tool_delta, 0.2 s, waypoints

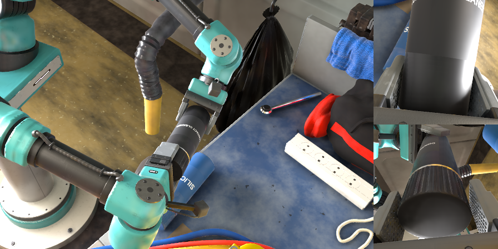R -28 742 495, 31 26 91, 4 96 -29, 76. L 28 794 651, -40 62 -67, -91 -18 37, 67. Camera 1762, 1 78 63, 100 -1 0

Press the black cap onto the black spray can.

R500500500500500500512 L501500499500501500490
